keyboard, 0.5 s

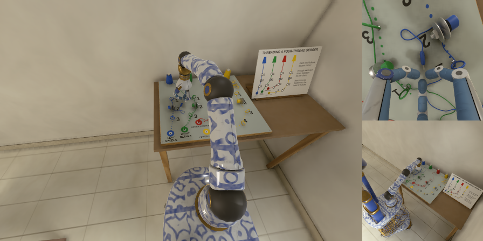R 14 574 636, -3 100 -7, -56 4 83, 13, tips 0 -14 132, 13 8 133, -12 7 133. Base. Head -6 51. Camera 1386, 0 78 62, 100 0 0

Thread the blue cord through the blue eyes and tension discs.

> f3 w3 i1 q5
